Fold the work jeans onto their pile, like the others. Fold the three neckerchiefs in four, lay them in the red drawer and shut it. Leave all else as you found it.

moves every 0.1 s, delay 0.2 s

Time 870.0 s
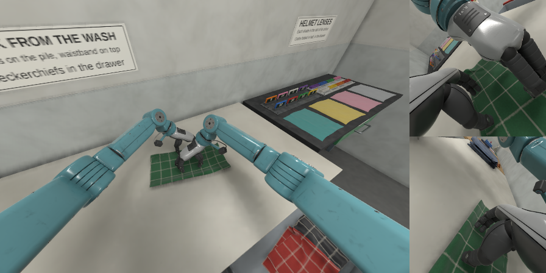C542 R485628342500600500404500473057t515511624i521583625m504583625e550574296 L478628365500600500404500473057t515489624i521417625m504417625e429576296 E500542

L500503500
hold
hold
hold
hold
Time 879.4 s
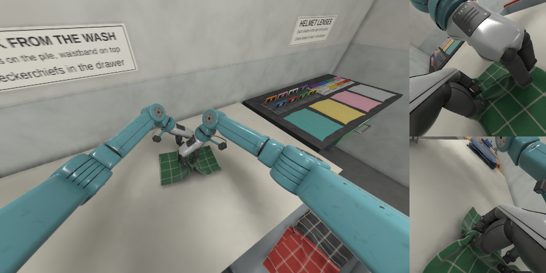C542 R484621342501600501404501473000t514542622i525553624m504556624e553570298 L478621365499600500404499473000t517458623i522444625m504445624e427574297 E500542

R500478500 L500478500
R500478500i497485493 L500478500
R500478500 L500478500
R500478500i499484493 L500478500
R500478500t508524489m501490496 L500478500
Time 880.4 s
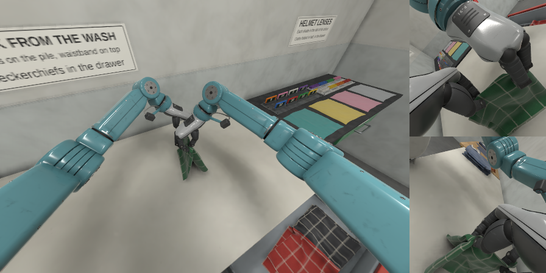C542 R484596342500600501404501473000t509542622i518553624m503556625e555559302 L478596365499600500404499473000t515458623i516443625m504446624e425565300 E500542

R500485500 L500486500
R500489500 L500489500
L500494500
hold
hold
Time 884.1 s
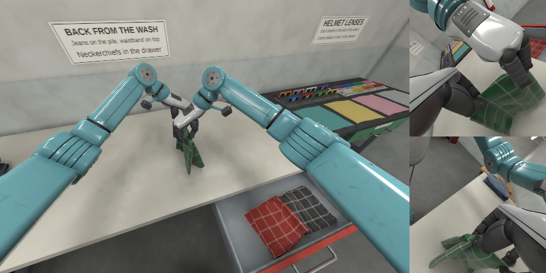C542 R484588342500600501404501473000t509542622i518553624m503557625e555555303 L478588365500600500404500473000t515458623i516443625m504446624e425562302 E500542

B491485509
B484475516
B477466522
B472459527
B469453531
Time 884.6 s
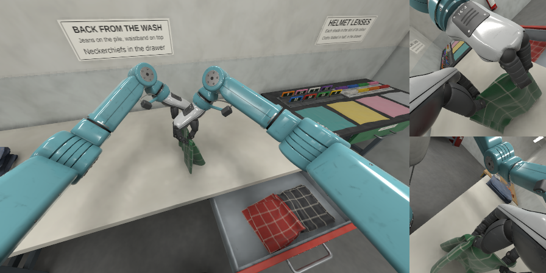C542 R485588342501600500404501473000t509542622i518553624m503557625e555555302 L478588365500600499404500473000t515458623i516443625m504446624e425561301 E500542

B467448534
B465445536
B465445537
B465446536
B467449534
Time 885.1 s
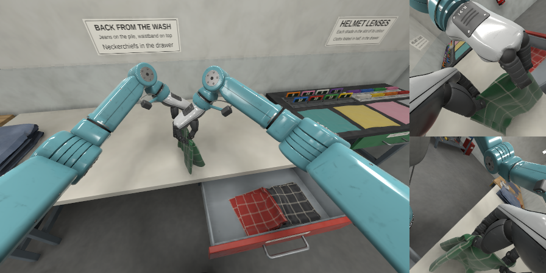C542 R484588342501600501404501473000t509542622i518553624m503557625e555555303 L478588365500600500404500473000t515458623i516443625m504446624e425561301 E500542

B470453531
B474459527
B479467522
B484476516
B490485510
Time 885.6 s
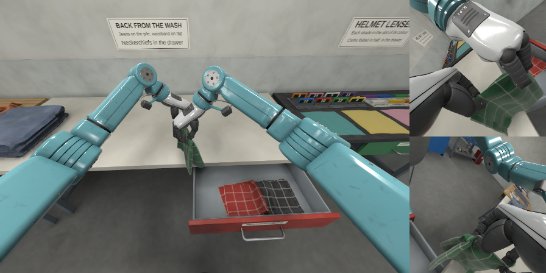C542 R484588342500600501404501473000t509542622i518553624m503557625e555555303 L478588365499600500404499473000t515458623i516443625m504446624e425561302 E500542

hold
hold
hold
hold
hold
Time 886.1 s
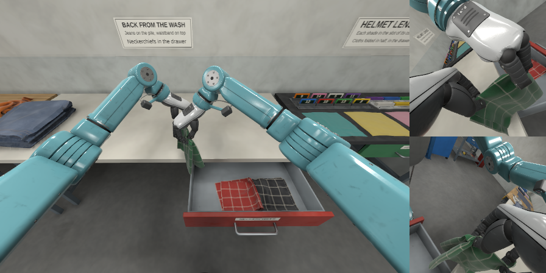C542 R484588342500600501404501473000t509542622i518553624m503557625e555555303 L478588365499600500404499473000t515458623i516443625m504446624e425561301 E500542

hold
hold
hold
hold
hold
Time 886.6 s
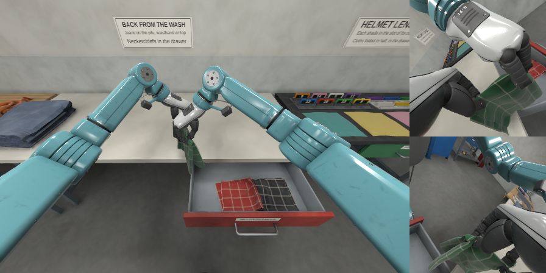C542 R484588342500600501404501473000t509542622i518553624m503557625e555555303 L478588365500600500404499473000t515458623i516443625m504446624e425561301 E500542

hold
hold
hold
hold
hold
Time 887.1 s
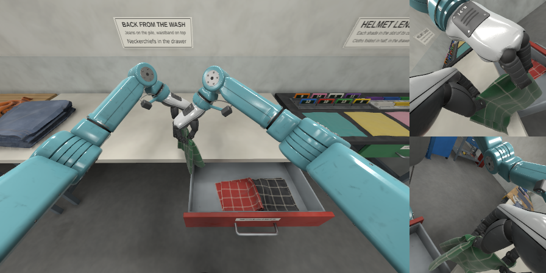C542 R484588342500600501404501473000t509542622i518553624m503557625e555555303 L478588365500600500404499473000t515458623i516443625m504446624e425561301 E500542

hold
hold
hold
hold
hold
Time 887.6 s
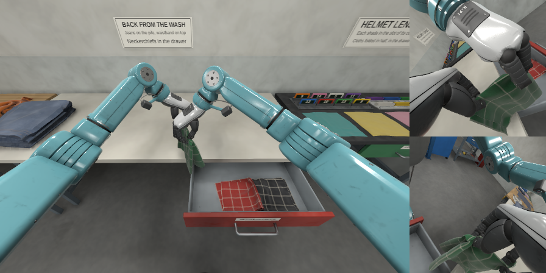C542 R484588342500600501404501473000t509542622i518553624m503557625e555555303 L478588365500600500404499473000t515458623i516443625m504446624e425561301 E500542

R493500494500502500500 L495500495500502500500
R485500488500503500500 L490500489500504500500
R478500483500505500500 L485500483500505500500
R475501480500506500500 L482500481500506500500
R475501480500507500500 L482502480500507500500
R476502481500507501500 L483502482500507500500
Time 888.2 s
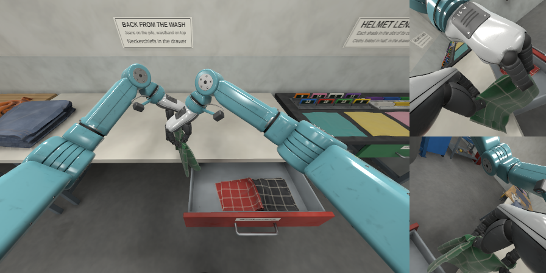C542 R478588337501600500402501479000t509542622i518553624m503557625e554556302 L474588360499600500402499479000t515458623i516443625m504446624e421564300 E500542

R478502482500507501500 L484502483499507500500
R480502483500507501500 L486502484499507500500
R483503485499507500500 L488503486499507500500
R486504487499507500500 L490503488500507500500
R489503489500507500500 L492504490500507500500
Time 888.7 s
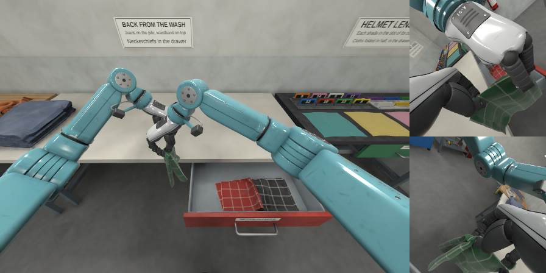C542 R465589327500600500400500493000t509542622i518553624m503557625e551559302 L465589351499600500400499492000t515458623i516443625m504446624e410569295 E500542

R492504491500506501500 L494504492500507499500
R495507493500504501500 L496507493
R497510495 L497510494499502500500
R497515496 L497515495
R498520495e501507498 L497520496
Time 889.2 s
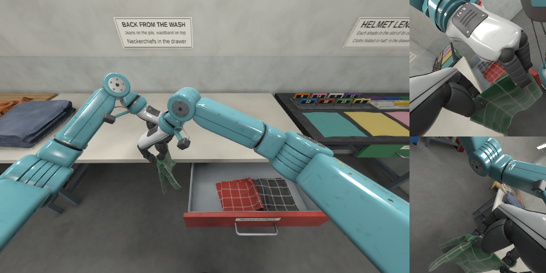C542 R461593323499600500400499502000t509542622i518553624m503557625e550562301 L462593346500600500400500502000t515458623i516443625m504446624e407571292 E500542

R498525496 L498525496
R499528497 L499528497
R499529498 L499529498
R499527499 L499527499
R500522499500500499500 L499522499
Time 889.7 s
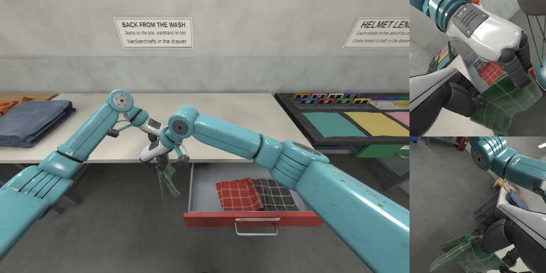C542 R460604321499600500400499501000t509542622i518553624m503557625e551567299 L461604345500600500400500502000t515458623i516443625m504446624e406576289 E500542

R500517499 L500516499
R500509500 L500509499
L500504500
hold
hold
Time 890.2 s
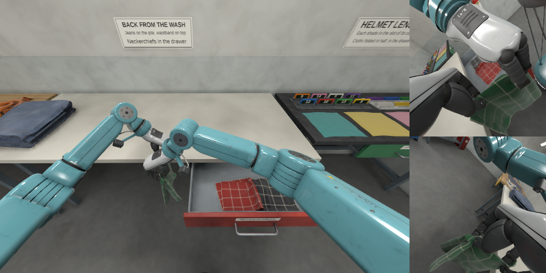C542 R460613321500600500400500501000t509542622i518553624m503557625e550572297 L460613344500600500400500502000t515458623i516443625m504446624e406580286 E500542

hold
hold
hold
hold
hold
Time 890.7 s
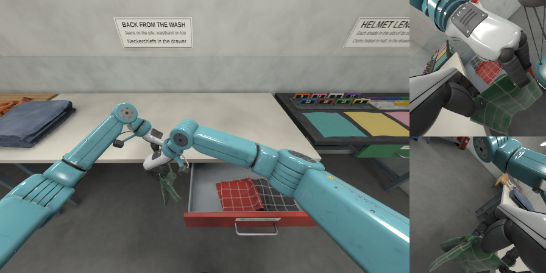C542 R460613321500600500400500501000t509542622i518553624m503557625e550572297 L460613344500600500400500502000t515458623i516443625m504446624e406580286 E500542

hold
R500501500
R500506500e499511499 L500505500e500507501
R500514500e498525499 L500514501e500517501
R500522500e498534499 L501523501e500527502
R499527501e497537499 L500527501e500530501
R500527500e498536499 L500527500e500530501
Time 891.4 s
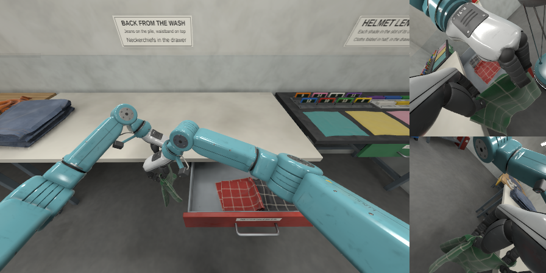C542 R460614319500600500400500501000t509542622i518553624m503557625e550573296 L460614343500600500400500502000t515458623i516443625m504446624e406580285 E500542

R500523500500500500500e499531501 L500523500e499527502
R500521500e499528503 L500521500e498525503
R500520500e499528503 L500521500e497525503
R500521500e499530503 L500521499e497526503
R500519500e499530503 L500518499e497526503
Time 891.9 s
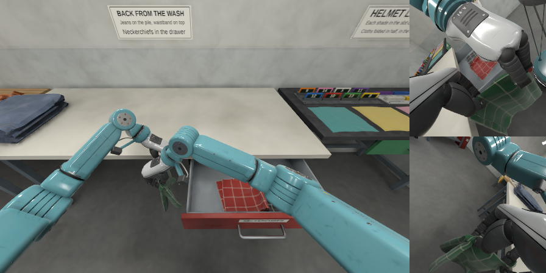C542 R460615314500600500400500502000t509542622i518553624m503557625e549579291 L460615338500600500400500502000t515458623i516443625m504446624e406583281 E500542

R500514500e498527505 L500513500e496523505
Re498516503 Le497513504
R500500500
hold
L500501499
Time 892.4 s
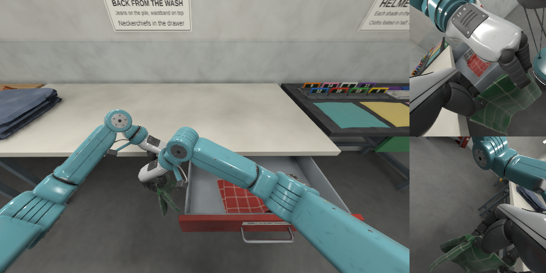C542 R460612310500600500400500502000t509542622i518553624m503557625e548583288 L460612333500600500400500502000t515458623i516443625m504446624e404585278 E500542

hold
hold
hold
L500500500
hold
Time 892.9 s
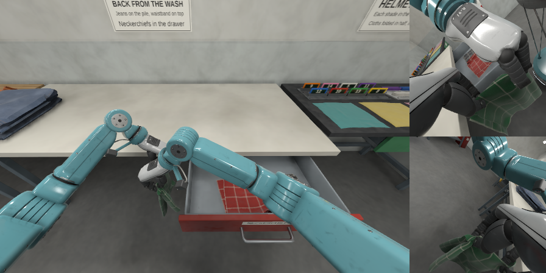C542 R460612310500600500400500501000t509542622i518553624m503557625e548583288 L460612334500600500400500502000t515458623i516443625m504446624e404585279 E500542

hold
hold
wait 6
R502500499501504501500 L501500500500500501500
R504500499501508502500e511502500 L503500499
R505500499501511503500e516501501 L506500499501500502500
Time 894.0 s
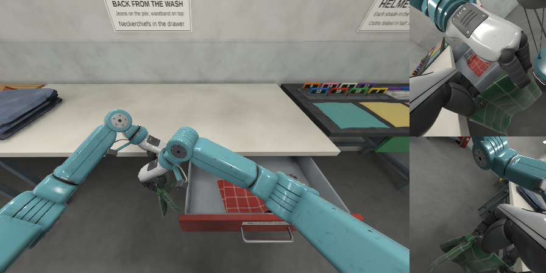C542 R460612310500600500400500502000t509542622i518553624m503557625e548583288 L460612334500600500400500502000t515458623i516443625m504446624e404585279 E500542

R506500499501513503500e516503499 L507500499501500503500
R507501499500515504500 L506500499500500503500
R507501499500515504500 L506500499500500502500
R506500499501513503500 L506500499500499502500
R505500499501512503500 L506500499
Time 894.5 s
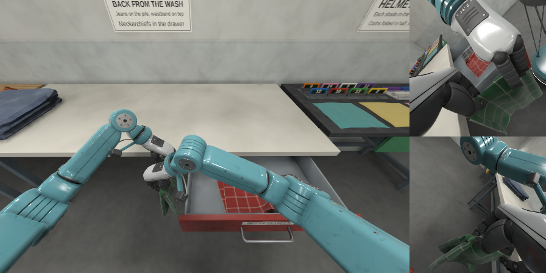C542 R463612310494600502403494525000t509542622i518553624m503556625e555585287 L463612333496600500400496502000t515458623i516443625m504446624e406585280 E500542

R504501499501510502500 L505500499500500501500
R504501500500507502500 L503500500500500501500
R502500500500504501500 L501500500500500501500
hold
hold
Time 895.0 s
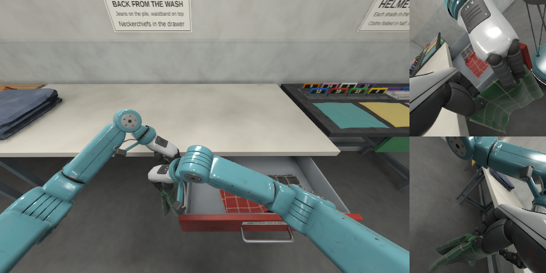C542 R465613309490599504409489541000t509542622i518553624m503556625e558590284 L465612333493600500400493501000t515458623i516443625m504446624e407585281 E500542

hold
hold
hold
hold
hold
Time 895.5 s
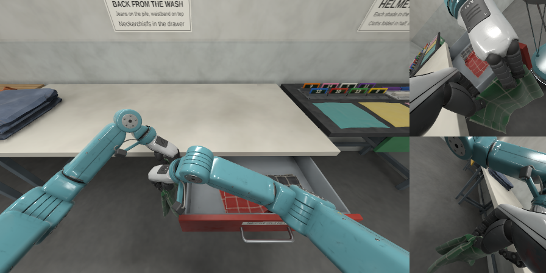C542 R465612309490599504410489542000t509542622i518553624m503556625e559590284 L465612333493600500400493501000t515458623i516443625m504446624e407585281 E500542

hold
hold
hold
hold
hold
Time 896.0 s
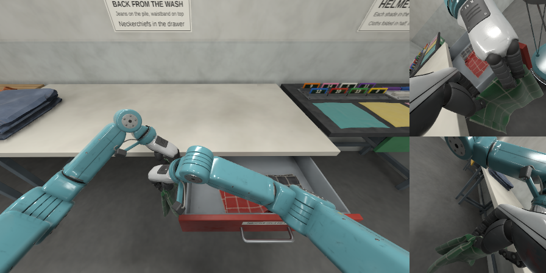C542 R465612309490599504410489542000t509542622i518553624m503556625e559590284 L465612333493600500400493501000t515458623i516443625m504446624e407585281 E500542

hold
R505500500 L505500501
R510501501 L510500501500500501500
R515501501 L515500501
R517500501 L518500501500500501500
R518500501 L519500501500500501500
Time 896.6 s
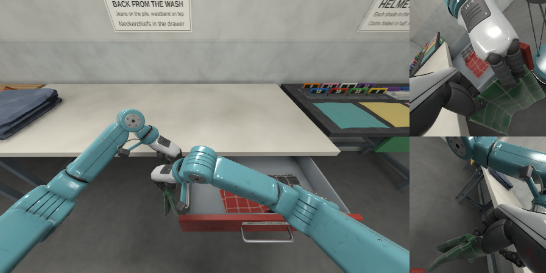C542 R468613310490599505410489542000t509542622i518553624m503556625e560590283 L468612333492600500400492501000t515458623i516443625m504446624e409585282 E500542

R519501501500500501500 L519500501500501502500
R519500501 L519500501
R519500501 L519500501500500501500
R518500501501498500500 L519500501
R518501501501496500500 L518500501500500501500
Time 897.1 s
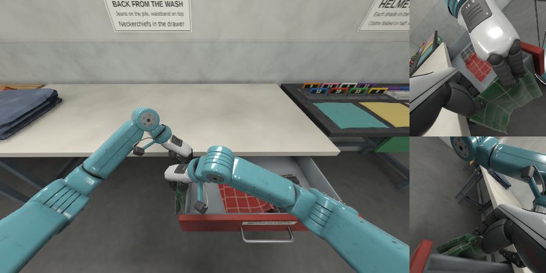C542 R478613310489599505410488542000t509542622i518553624m503556625e571591281 L479612334490599500401490502000t515458623i516443625m504446624e417584286 E500542

R519501501500495500500 L518500501
R519500501499495500500 L519500500501500501500
R519500501500495501500 L519501500
R518500500500494501500 L519501500500500501500
R519501500500494500500 L519500500
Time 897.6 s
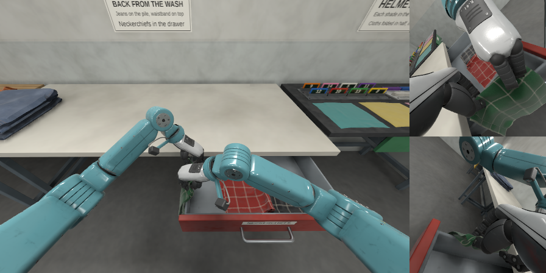C542 R487613310488599504407488535000t509542622i518553624m503556625e579590280 L487612334488599501401488502000t515458623i516443625m504446624e423584288 E500542

R518500500500495500500 L519500500500500501500
R517500500500495500500 L517500500
R515500500500495500500 L515500500
R513500500500496500500 L512500500
R509500500 L509500500500500501500
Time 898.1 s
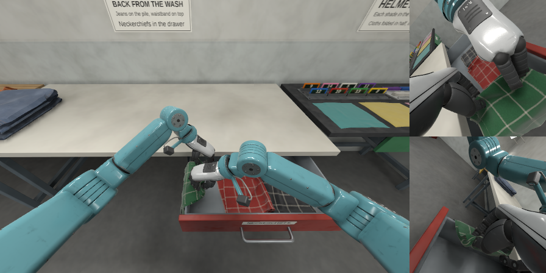C542 R497613310487599504404487524000t509542622i518553624m503556625e590587277 L497613334487599500401487502000t515458623i516443625m504446624e431582290 E500542

R505501500500499500500 L505500500
hold
L500500500
hold
hold
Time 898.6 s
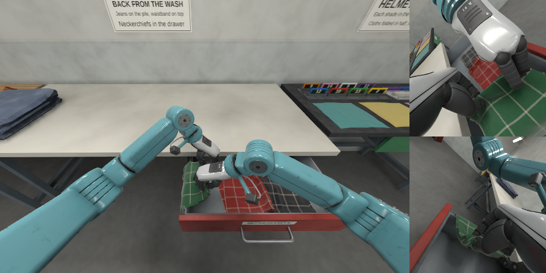C542 R499613310487599504403486522000t509542622i518553624m503556625e592587276 L500613334486599500401486502000t515458623i516443625m504446624e434582291 E500542

hold
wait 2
R504500500500498501500 L504501500
R509501501500496501500 L508502500500500501500
R513504501500495502500 L512504500
R513505501500494502500 L514505500500500502500
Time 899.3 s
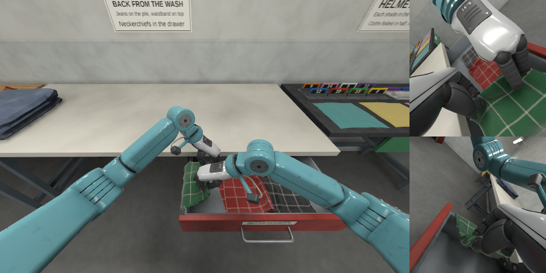C542 R501613310486599503403486520000t509542622i518553624m503556625e594586275 L501613334486599500401486502000t515458623i516443625m504446624e435582291 E500542

R512506500500494502500 L513507501
R511507501500494502500 L511507501501500502500
R510509501499495501500 L509509500
R508510500500496500500 L508509500500500502500
R506511500500496500500 L507511500
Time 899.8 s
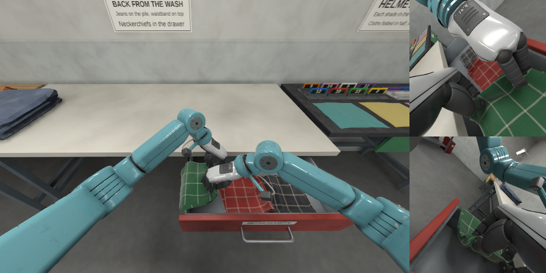C542 R507616310483598502402482510000t509542622i518553624m503557625e598586273 L507616334483598501402483502000t515458623i516443625m504446624e440581292 E500542

R506512500500496500500 L506512500500500501500
R505513500500497500500 L505514500
R503513500500497500500 L503513500500500501500
R502511500 L502511500i503520492
R501508500500498500500 L501508500501500501500
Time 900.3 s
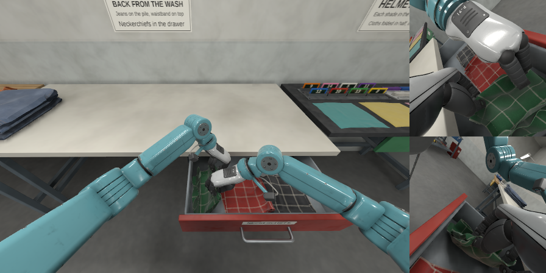C542 R510622310482598500402482504000t509542622i518553624m503557625e599587271 L510622334481598500402481502000t516457623i516443625m504446624e444582291 E500542

Lm500507497
R500502500 L500501500t503476488
Lt503475488
hold
hold
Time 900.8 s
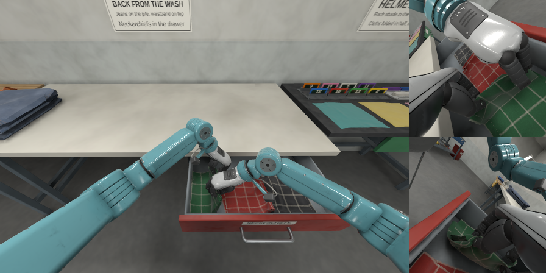C542 R510625310482598500402482502000t509542622i518553624m503557625e599588270 L510625334479598501402479502000t515458623i516443625m503447624e444583290 E500542

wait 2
R501500500 L501501500
R503502500 L503502500
R504503500 L505503500499500501500
R505504500 L505503500
R505504500 L505503500
R505504500 L505504500
R505503500 L505504500500500501500
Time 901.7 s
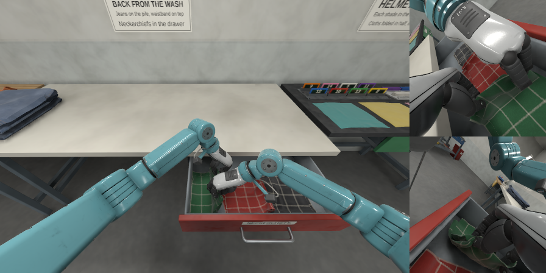C542 R511626310482598500402482501000t509542622i518553624m503557625e600588269 L512626334479598500402479502000t515458623i516443625m503447624e446582290 E500542

R505503500 L505504500e503496502
R504503500 L505504500e502496503
R504504500 L504504500e503497501
R505504500 L505503500e504498501
R505504499 L505503500500500501500e504497501
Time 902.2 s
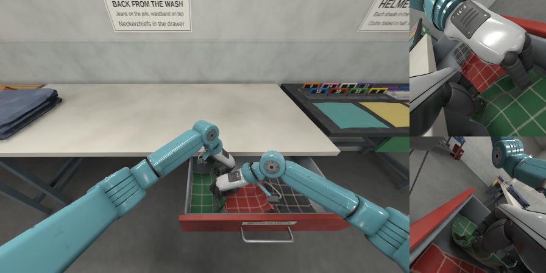C542 R514628310482598500402482502000t509542622i518553624m503557625e601588268 L514628334477597500403477502000t515458623i516443625m503447624e449581291 E500542

R505504500500500501500 L505504500
R504503500 L504504500
R504504500 L504504500
R505504500 L504504500500500501500
R505504500 L505504500e505495501
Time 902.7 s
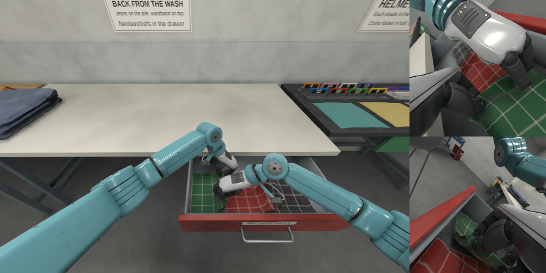C542 R516630310481598500402481501000t509542622i518553624m503557625e602588266 L517630334477597500403477502000t515458623i516443625m503447624e451580291 E500542

R505504500 L505503500e504495502
R504504500 L504504500e504497501
R504504500 L505504500e505498500
R505504500 L505504500500500501500e506497500
R505504499500500501500 L505503500
